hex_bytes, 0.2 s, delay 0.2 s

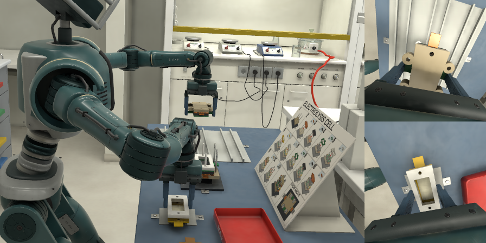R 19 576 1147, -1 100 0, 100 1 3, 55. L 94 480 1728, 0 100 -1, 100 0 4, 95. Base. Camera 619, 2 29 96, 100 -5 0

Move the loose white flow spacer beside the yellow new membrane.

8008008008008008009638008008008008008003A0800800800
